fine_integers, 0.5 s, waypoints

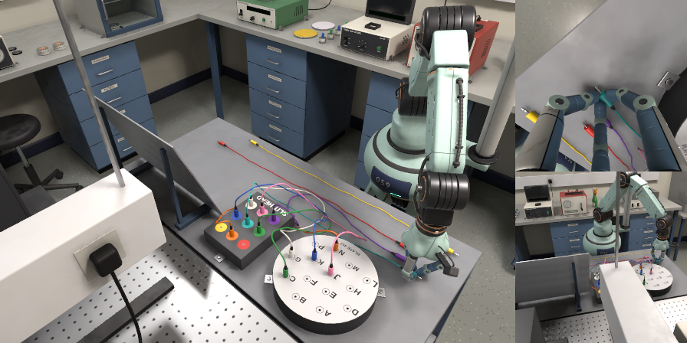R 424 258 18, -1 0 -100, 45 -89 -1, 8, tips 0 -11 145, 14 8 146, -7 3 144. Base. Camera 1043 399 766, -53 -57 -63, -70 71 -4
42444,25850,1831,-30515,-7253,83,761,0,-1148,14487,1355,839,14627,-744,294,14360,0,0,0

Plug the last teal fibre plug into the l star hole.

37056,26607,1765,-28959,-12088,198,0,100,-444,14084,141,-445,13727,-225,651,14261,15,-1,0
